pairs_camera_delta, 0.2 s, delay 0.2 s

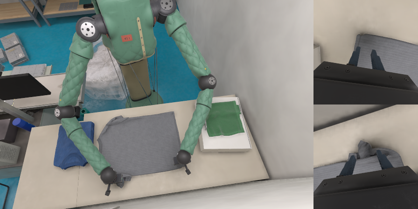R -274 532 1110, 4 58 81, -99 10 -2, 62. L 170 414 1160, 3 46 89, -99 14 -4, 32. Base. Camera 1313, -3 -46 -89

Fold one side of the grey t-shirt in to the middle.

R: position x=+7 y=+34 z=+40 | L: position x=+15 y=+32 z=+38 rotation rx=+0.1 ry=-0.2 rz=-0.5 | base forward=+0 left=+0 turn_left=+0.0
